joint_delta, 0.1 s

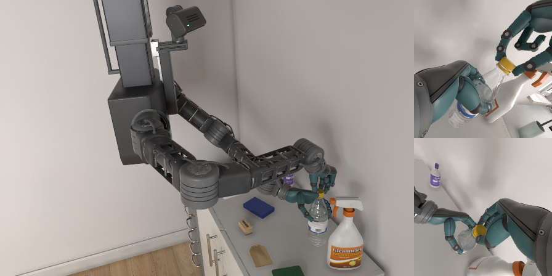R joints 87 66 -93 97 95 -49 -12, 584 -304 217, 0 -1 -100, 77 64 -1, 22, tips 15 28 124, 25 66 126, 7 64 125, -10 43 56. L joints 48 -12 -79 54 -29 -30 158, 584 -310 121, 24 -91 -34, -97 -25 -1, 51, tips 15 -15 124, 21 -80 125, 5 -82 125, -12 -84 121. Torso joints 459. Base. Camera 231 -1313 955, 0 90 -44, 100 -4 -9

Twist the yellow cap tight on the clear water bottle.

R516511478567306495826485t506535484i496478492m499485493r500499501 L500499501499500500501485t502464490i499524495m501512498r500506500 B500500500
